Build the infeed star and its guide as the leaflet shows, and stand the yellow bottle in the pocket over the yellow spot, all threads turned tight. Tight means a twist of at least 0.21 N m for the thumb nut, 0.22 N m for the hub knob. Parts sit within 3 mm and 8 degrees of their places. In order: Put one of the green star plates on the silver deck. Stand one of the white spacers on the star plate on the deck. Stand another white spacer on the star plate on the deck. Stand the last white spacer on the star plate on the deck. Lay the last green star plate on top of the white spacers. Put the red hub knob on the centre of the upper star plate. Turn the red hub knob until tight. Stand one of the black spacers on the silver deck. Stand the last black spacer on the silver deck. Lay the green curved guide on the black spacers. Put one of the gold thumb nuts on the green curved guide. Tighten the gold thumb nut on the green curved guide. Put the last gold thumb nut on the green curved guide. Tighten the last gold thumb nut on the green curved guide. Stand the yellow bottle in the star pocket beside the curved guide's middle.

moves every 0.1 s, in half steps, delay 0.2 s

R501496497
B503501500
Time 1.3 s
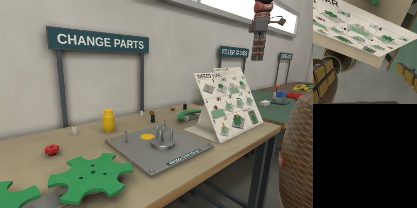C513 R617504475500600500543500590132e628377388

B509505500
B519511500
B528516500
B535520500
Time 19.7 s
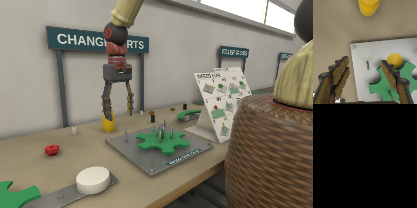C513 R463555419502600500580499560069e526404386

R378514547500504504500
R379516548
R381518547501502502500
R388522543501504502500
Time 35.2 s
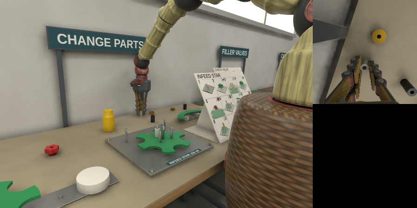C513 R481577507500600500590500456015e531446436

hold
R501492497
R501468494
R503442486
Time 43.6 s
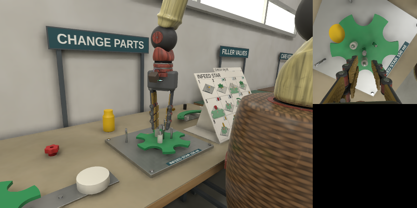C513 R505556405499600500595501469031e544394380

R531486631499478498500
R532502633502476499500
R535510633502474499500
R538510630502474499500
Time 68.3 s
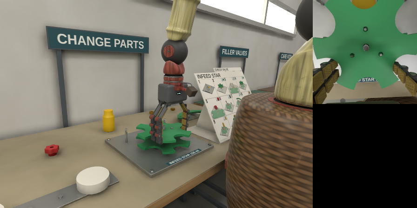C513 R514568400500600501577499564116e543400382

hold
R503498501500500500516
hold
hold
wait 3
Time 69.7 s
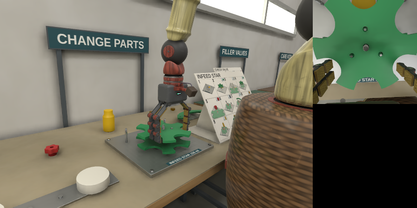C513 R514568400500600501577499564132e542400382

hold
R502468499
R497440499500498500460
R471420499500486500460
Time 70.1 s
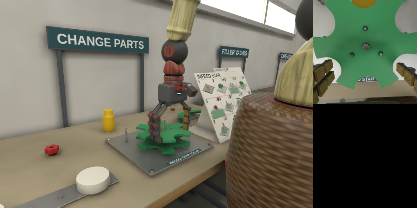C513 R514568400500600501577499564132e543400382

R441426496500472500460
R404450496500458500500
R380480496499450498460
R370502495497446499460
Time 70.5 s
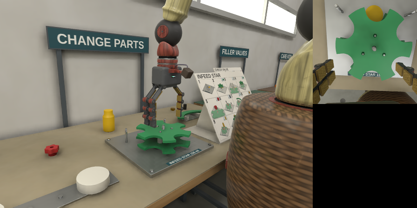C513 R506553399500600501568499574127e549392376

R370510495498444501460
R374512493499440503460
R375512492499438503467
R375512492499438503500
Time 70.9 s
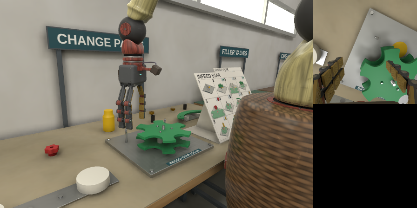C513 R479554398501600501534499594092e536397375

R375514495499438503500
R373514496499438503500
R373514496498440501500
R375516495498442501500
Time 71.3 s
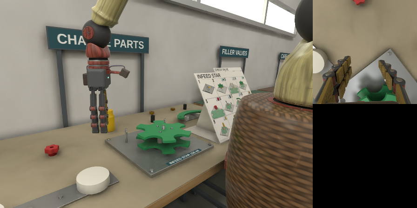C513 R453558396501600501491499600064e520407375

R376518494498446504500
R386522495498452504500
R401524495499460503500
R432530497500472504500
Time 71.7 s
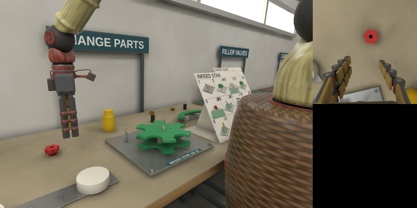C513 R427562395501600500452501588064e506421375

R461530498500482504500
R487520501
hold
hold
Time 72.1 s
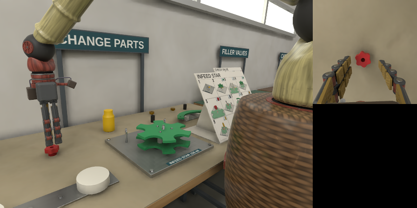C513 R414568394501600500437501578064e496434374

hold
R503496501500500500500
hold
R503502498500494500500
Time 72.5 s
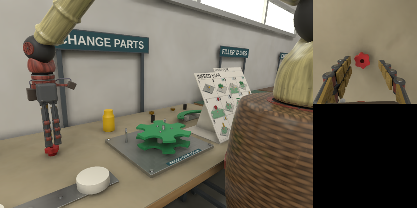C513 R413569394500600500437500577064e496435375

R507514493500486500500
R511524491500484500500
R507528493500490500500
R503524498501496502483
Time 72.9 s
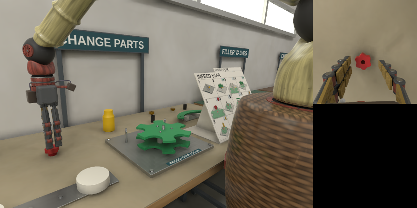C513 R414571393500600500432500573064e496436374

R503518501
R503510501
hold
hold
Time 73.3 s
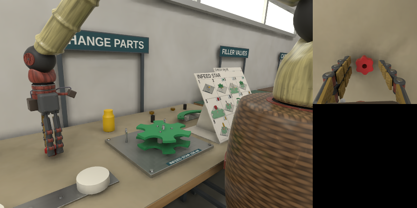C513 R414576393500600501430500571064e494439374

R503494501498500501473
hold
hold
hold
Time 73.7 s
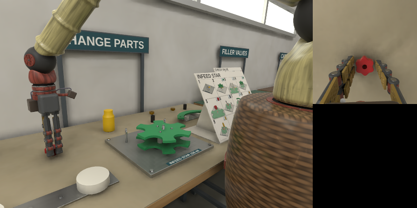C513 R414576393500600500430500571044e494439374

R503498501500500500492
hold
hold
hold
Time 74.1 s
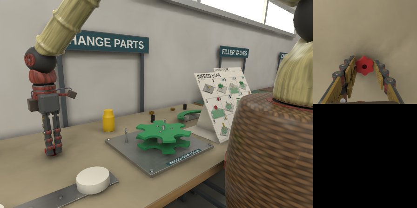C513 R414576393500600500430500571040e494439374

R514470503500492500500
R529444505500482500500
R558426511500470500500
R594430515500460500500
R617442522500452500500
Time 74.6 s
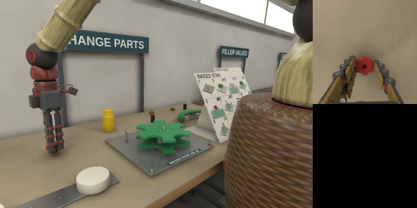C513 R416572393499600500426500567040e497434374

R627454523499446498500
R630466523501442497500
R630470523501440497500
R632470524501438497500
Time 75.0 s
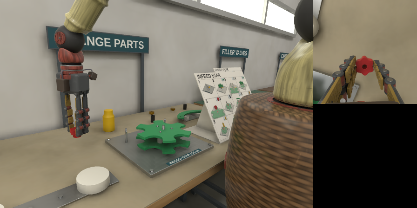C513 R438560397498600500408499540040e511416376

R632470524499436498500
R632470524499438498500
R632470524501440497500
R631470522501442497500
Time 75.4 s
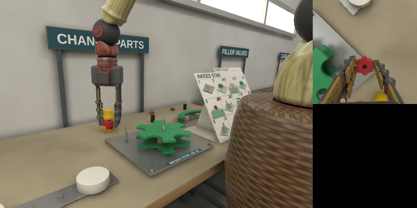C513 R464554402498600500400498497040e527403377

R631474522501444497500
R621482522501452497500
R607494521502460499500
R575512515501472497500
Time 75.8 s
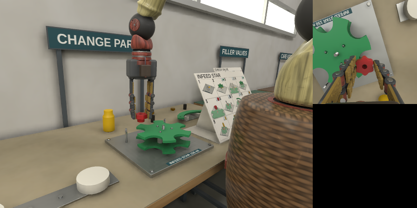C513 R490549406499600500410499457040e544393378

R543524509501482497500
R517520504501490497500
hold
hold
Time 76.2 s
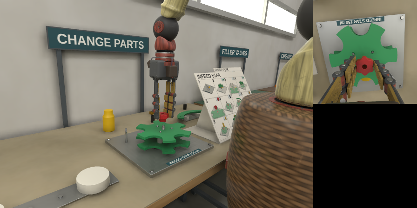C513 R507551409499600500421499439040e551391379

R503496498
hold
hold
R501500502
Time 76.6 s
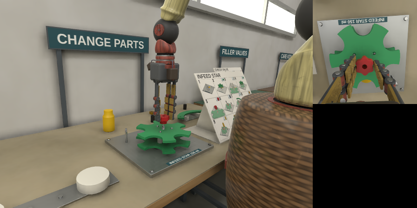C513 R507552410500600500422500437040e550392380

R503504501
R503508501
R503510501
R502508499
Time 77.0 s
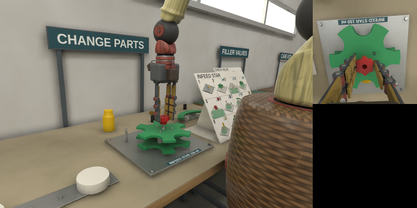C513 R507553410500600500422500437040e550392380

R502508499
R502508499
R503506501
R503504501
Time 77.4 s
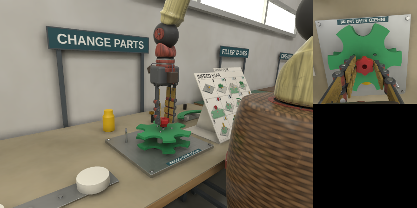C513 R507555410500600500422500437040e548394381

R503502501
R503496501
hold
hold
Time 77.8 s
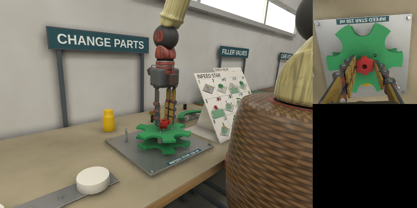C513 R507557410500600500422500437040e547395382

hold
hold
hold
R503498501500546500500
R503498501498592501500
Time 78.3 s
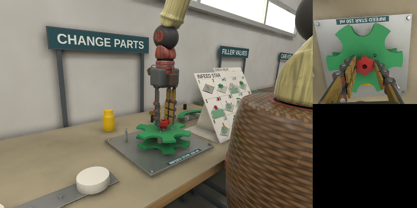C513 R507557410500600500422500438040e548394382

R503498501501614502500
R503498501500614500500
R503498501500616500500
R503498501498616501500
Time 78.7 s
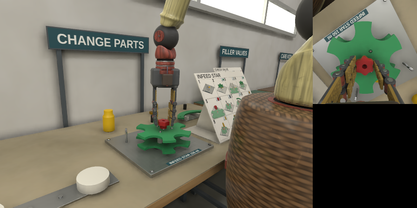C513 R507557410500600501400500494040e548394382

R503498501500616500500
R504498500500616500500
R504498500500616500500
R504498500500616500500
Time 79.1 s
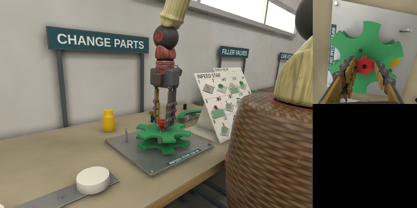C513 R507557410500600500427500569040e547395382

R503498498500616500500
R503498498500616500500
R503498498500616500500
R503498498500616500500
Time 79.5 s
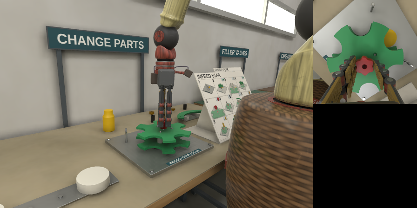C513 R507557410499600500501500600040e548394382

R503498498500616500500
R503498498500616500500
R503498498500616500500
R502498499500616500500
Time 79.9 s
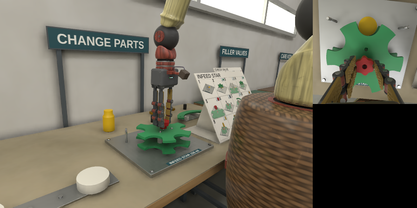C513 R507557410499600500574500567040e548395382

R502498499500616500500
R502498499500616500500
R502498499500616500500
R502498499500614500500
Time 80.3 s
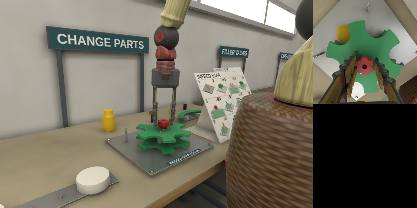C513 R507557410499600500600501491040e548395382

R502498499500614500500
R502498499500616500500
R502498499500616500500
R502498499498616501510
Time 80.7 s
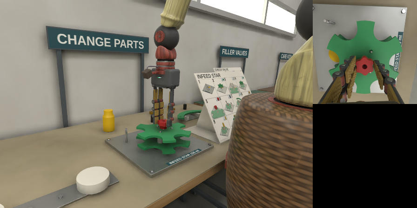C513 R507557410499600500562501422040e547395382

R500498500498616501509
R500498500500608500500
R500498500500570500500
R503498501500528500500
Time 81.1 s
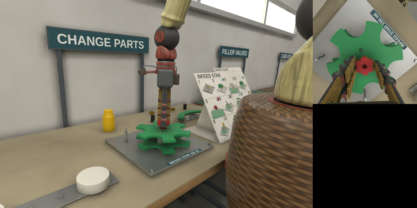C513 R507557410499600500485500401043e548395382

hold
R504496500500500500500
R502496499
hold
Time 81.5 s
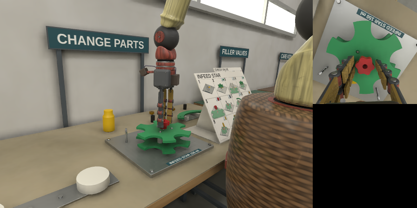C513 R507557410499600500464500407049e547395382

hold
hold
R503498501500454500500
R503498501500408500500
R502498499500386500500
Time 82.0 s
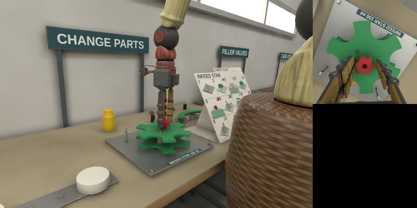C513 R507557410499600500466500406049e547395382

R502496499500384500500
R502496499500384500500
R503496501500384500500
R503498501500384500500
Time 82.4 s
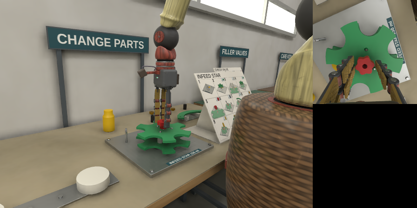C513 R507557410500600500544501410049e547395382

R503498501500382500500
R502498499500382500500
R502496499500384500500
R502496499500384500500
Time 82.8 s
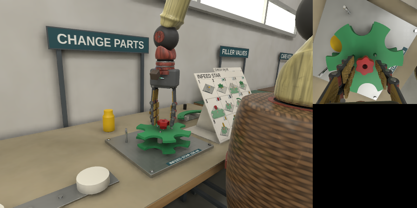C513 R507557410500600501596501472049e547395382

R503496501500384500500
R503498501500384500500
R503498501500384500500
R503498501500384500500
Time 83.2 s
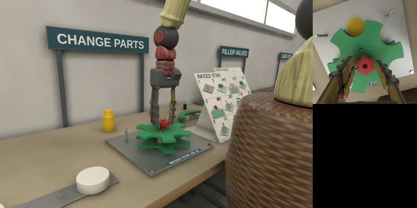C513 R507557410500600501586500551049e547395382

R502498499500384500500
R502498499500384500500
R502496499500382500500
R503496501500382500500
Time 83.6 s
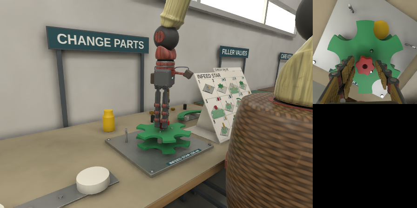C513 R507557410499600500520500598049e547395382

R503496501500384500500
R503498501500384500500
R502498499500384500500
R502498499500384500500
